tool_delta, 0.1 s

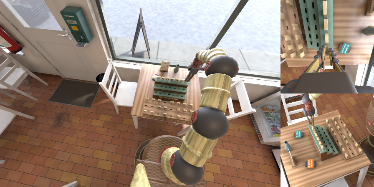R 463 809 635, 0 100 -1, 17 1 98, 11. Base. Camera 1757, 0 86 50, 100 0 0

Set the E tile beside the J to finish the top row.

R500500506500500500489 B500500500
